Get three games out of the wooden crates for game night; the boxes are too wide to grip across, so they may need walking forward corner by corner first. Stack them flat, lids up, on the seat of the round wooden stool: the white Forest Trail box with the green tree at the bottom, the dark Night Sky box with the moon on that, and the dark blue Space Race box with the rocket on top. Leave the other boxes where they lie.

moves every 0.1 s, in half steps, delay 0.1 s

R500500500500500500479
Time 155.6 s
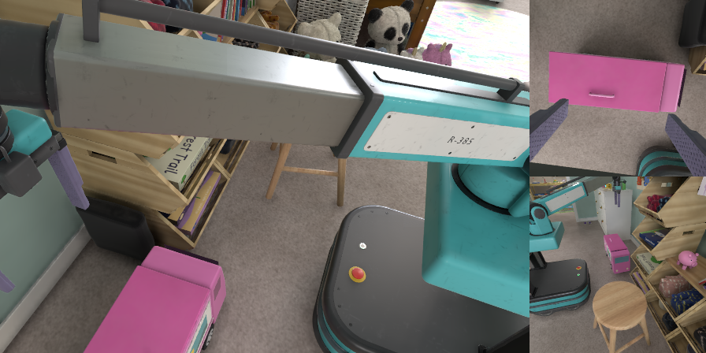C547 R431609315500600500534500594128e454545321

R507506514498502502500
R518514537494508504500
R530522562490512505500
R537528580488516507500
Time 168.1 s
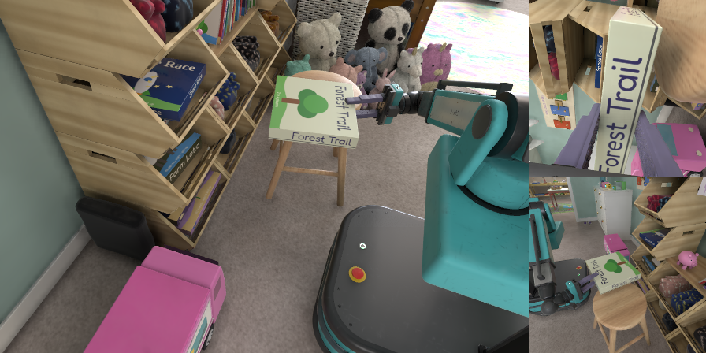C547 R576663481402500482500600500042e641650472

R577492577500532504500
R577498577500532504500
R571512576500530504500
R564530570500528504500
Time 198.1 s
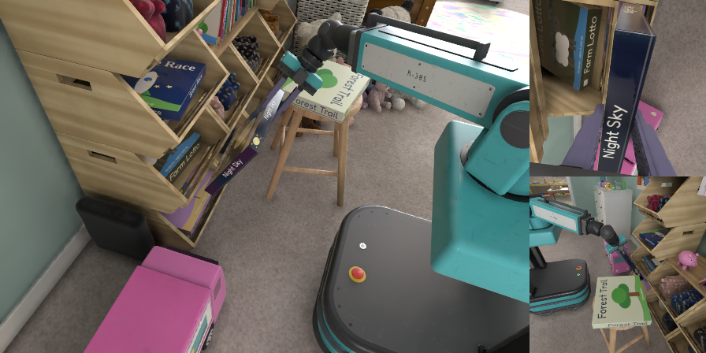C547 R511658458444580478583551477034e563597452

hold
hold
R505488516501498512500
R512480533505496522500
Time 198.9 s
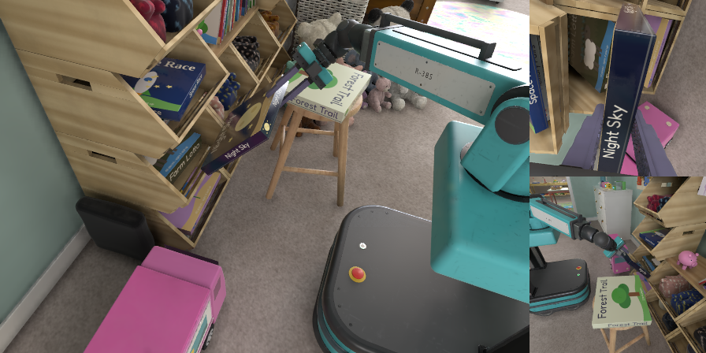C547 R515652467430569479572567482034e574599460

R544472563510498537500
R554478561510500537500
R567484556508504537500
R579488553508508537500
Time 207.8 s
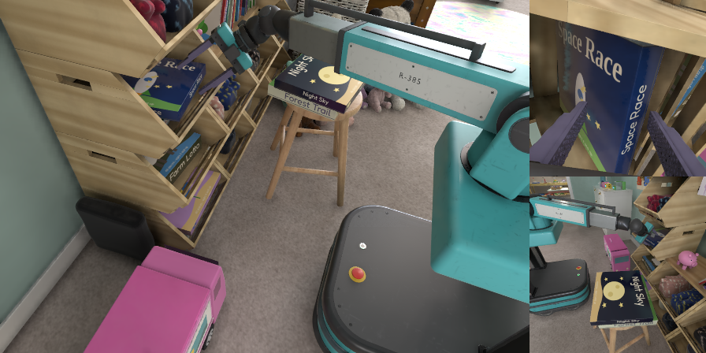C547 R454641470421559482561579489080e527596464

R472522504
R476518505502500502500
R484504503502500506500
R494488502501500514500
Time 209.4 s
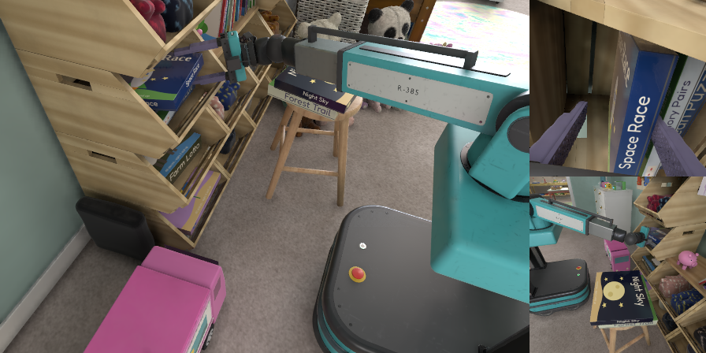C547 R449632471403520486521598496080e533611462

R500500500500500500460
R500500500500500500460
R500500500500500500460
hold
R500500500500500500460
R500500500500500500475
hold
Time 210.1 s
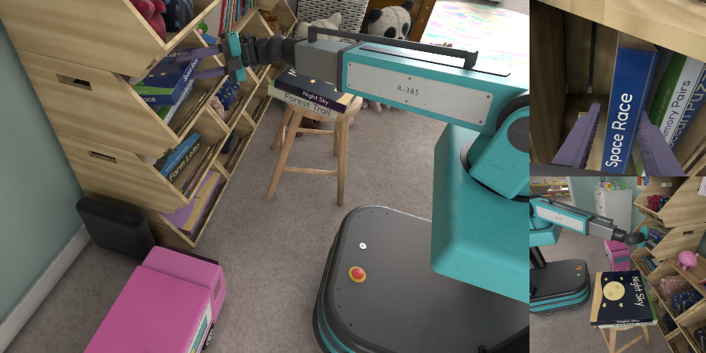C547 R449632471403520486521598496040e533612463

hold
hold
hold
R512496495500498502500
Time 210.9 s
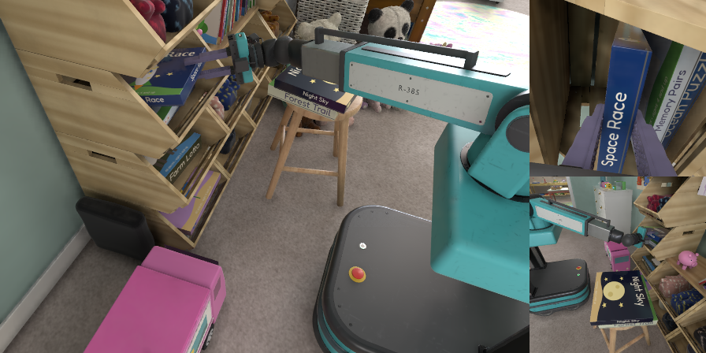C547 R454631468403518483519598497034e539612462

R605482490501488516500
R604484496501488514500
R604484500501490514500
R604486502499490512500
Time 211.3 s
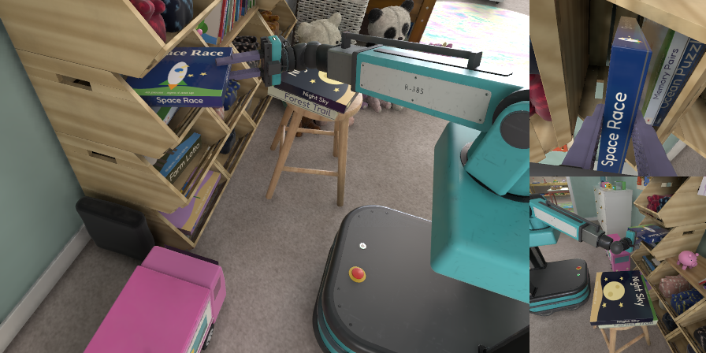C547 R478628465404508473508600500034e558615464

R604488506499490510500
R594488508500492508500
R576490509500496508500
R548494507
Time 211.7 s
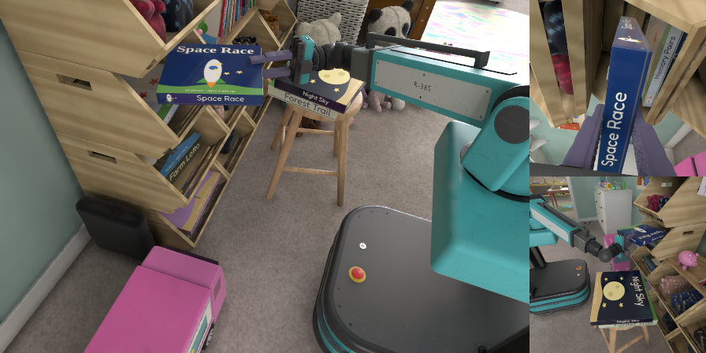C547 R497626466406502467502600500034e575616468

R520496503
hold
R500498500498500504500
hold
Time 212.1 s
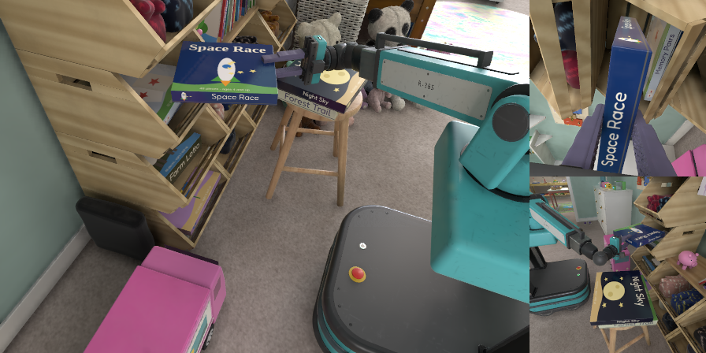C547 R506625467406501466500600500034e580616469

R500498502500500504500
hold
hold
R530496504498498504500
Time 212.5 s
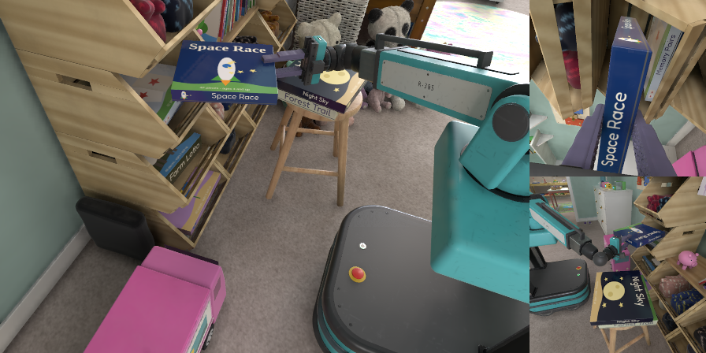C547 R506625467406499466499600500034e580617469

R561494512498498506500
R587496523500502508500
R598500530500504506500
R604506538500510504500
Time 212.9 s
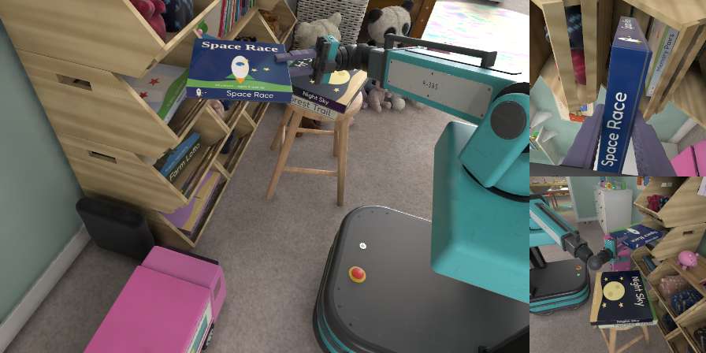C547 R517624470406497465497600500034e589618471

R601512546500514502500
R599518550498518502500
R599522552498520500500
R599524554500522500500
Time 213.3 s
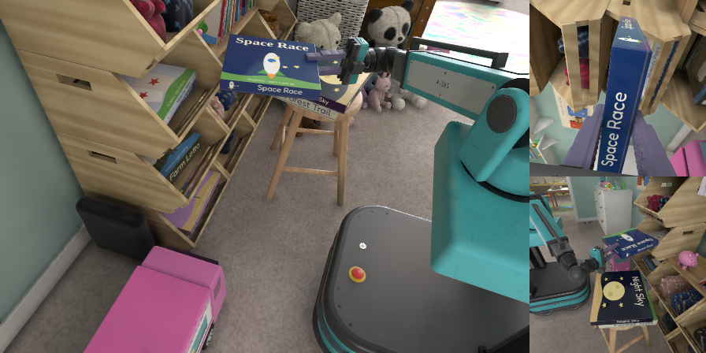C547 R536626478404497473496600500034e609620474

R597524554500522500500
R597526556498522500500
R597526556498524500500
R599528556500524500500
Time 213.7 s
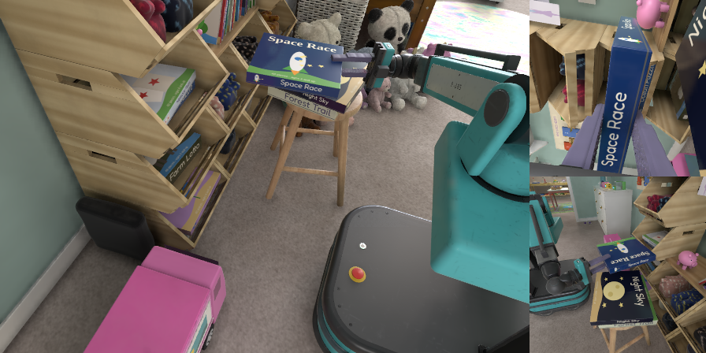C547 R557632489401498488498600500034e628624474

R597530556500524500500
R597532556498524500500
R595536554498524500500
R591544552500520502500
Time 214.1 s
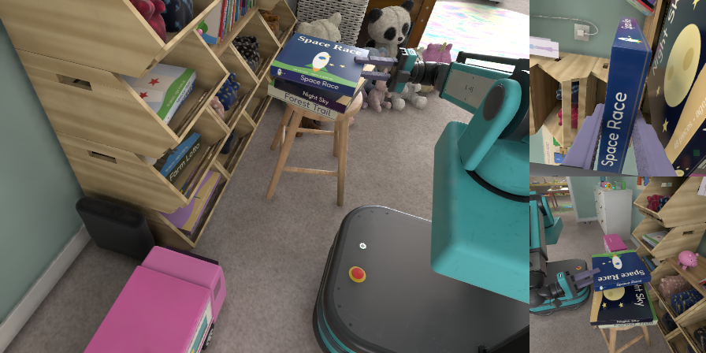C547 R578638501400499506499600500034e645629474

R579554545500518502500
R552554529500512502500
R523546513
R506528504
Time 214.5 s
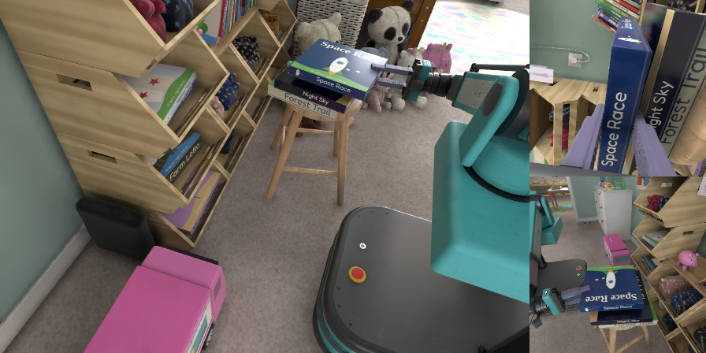C547 R597650511402500521499600499034e658638475

hold
hold
hold
R500500500500502500517
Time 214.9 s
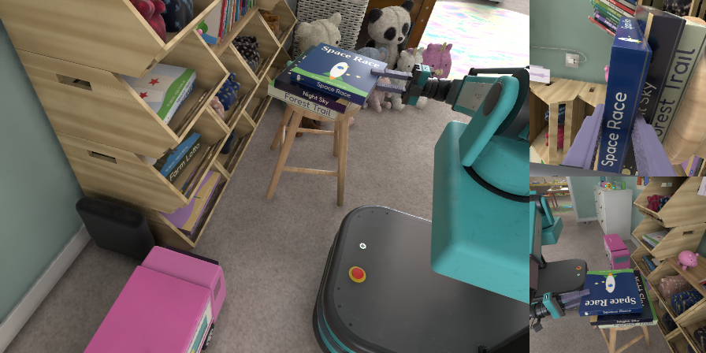C547 R598653511402500521500600500034e659641476

hold
hold
hold
hold
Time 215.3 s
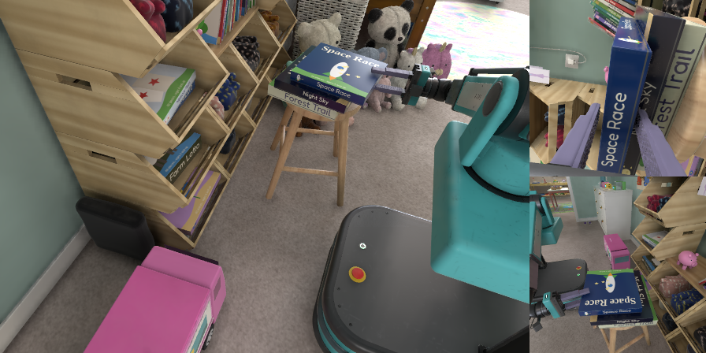C547 R598653511402500521500600500047e659641476

hold
R512500493
R535500480
R546500467
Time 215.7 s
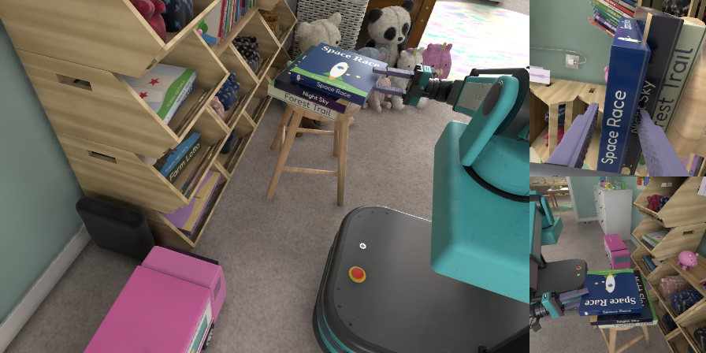C547 R599653511402500522500600500051e660641475

R539498458
R519488455
R496470460
R480464471
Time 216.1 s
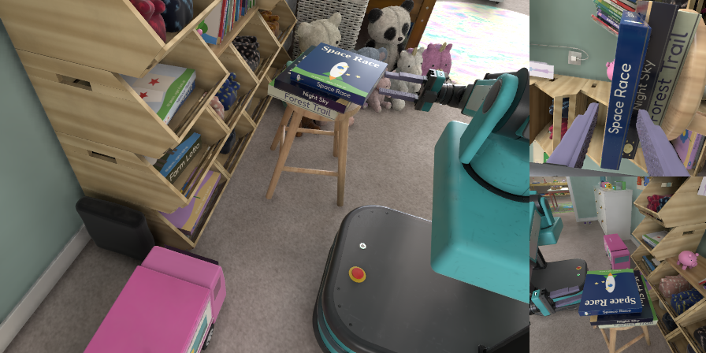C547 R606651502402500522500600500051e666640467

R473472484
R476484495
R484494503
R490498507
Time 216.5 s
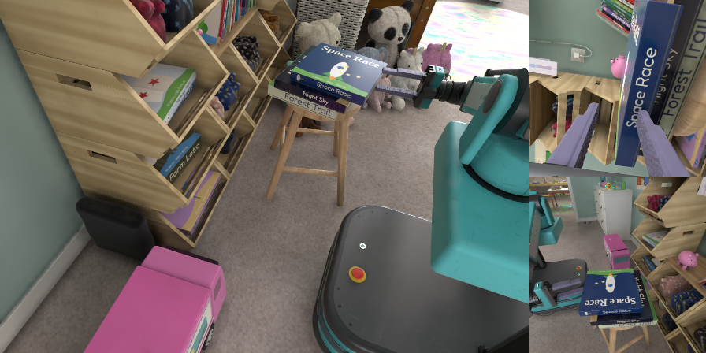C547 R601646498402500522500600500051e662635463

R488498507
R483498509
R481498511
R481498511
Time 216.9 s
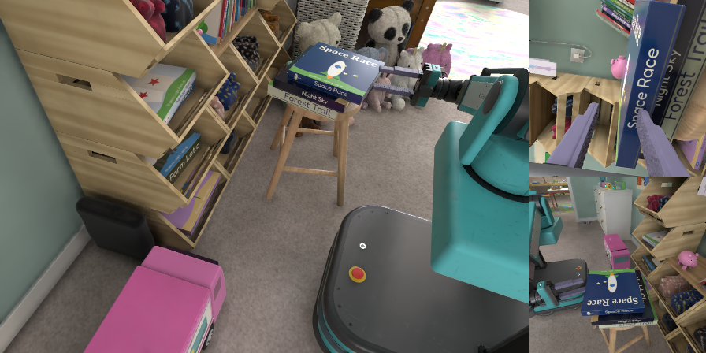C547 R599646500402500521500600500051e660634464

R481498511
R481498511
R481498511
R481498511
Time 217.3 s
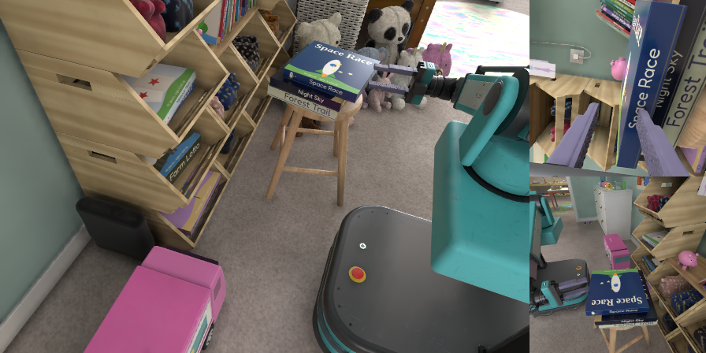C547 R596646502402500521500600500051e657634466

R481498511
R486498507
R492498504
hold
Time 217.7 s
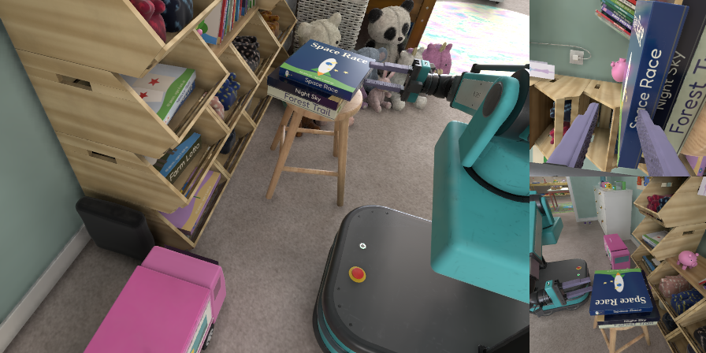C547 R592645504402500521500600500051e654634468

hold
hold
R525494485
R552486471
R573472458
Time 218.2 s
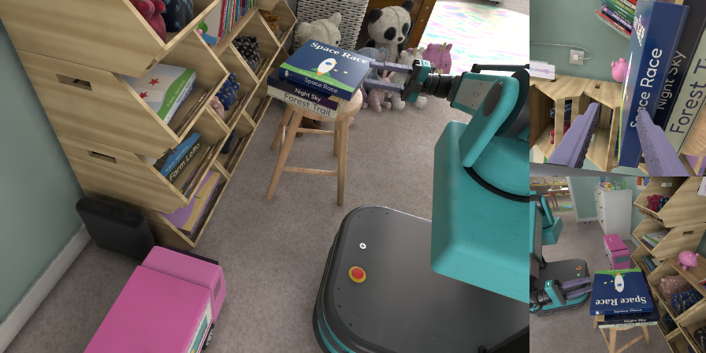C547 R594645503402500521500600500051e655633467

R581464453
R573466456
R554474467
R529486482
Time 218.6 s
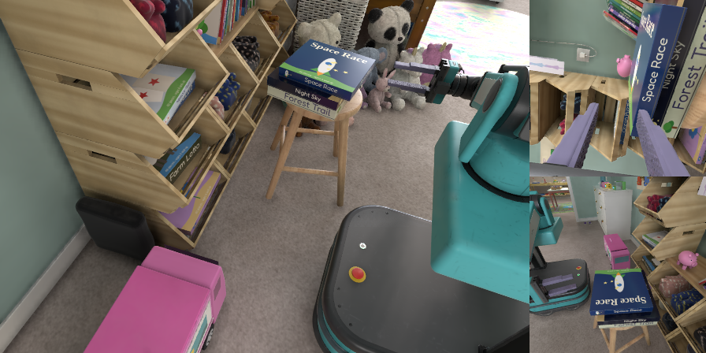C547 R610638494402500522500600500051e668628459

R510494493
hold
hold
hold
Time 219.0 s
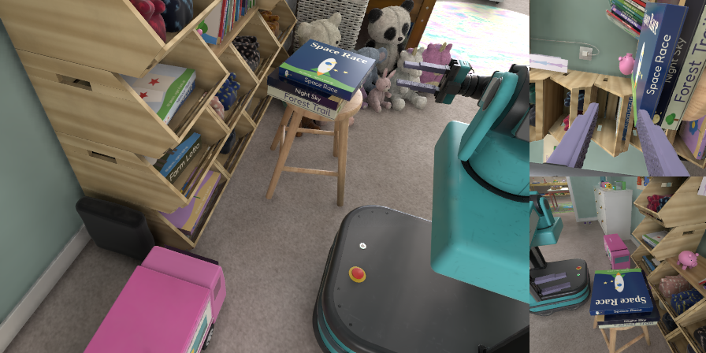C547 R614636492402500522500600500051e671626456

hold
hold
hold
hold
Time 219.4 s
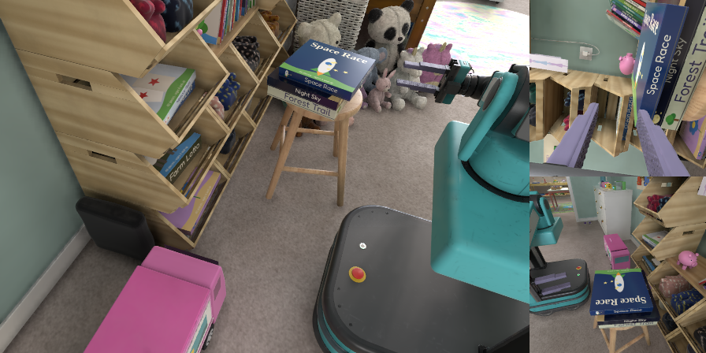C547 R613636492402500521500600500051e671626457

hold
hold
hold
hold
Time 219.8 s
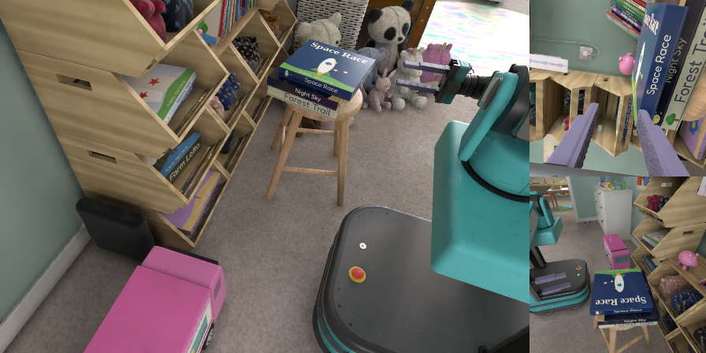C547 R613636492402500521500600500051e671626457

done
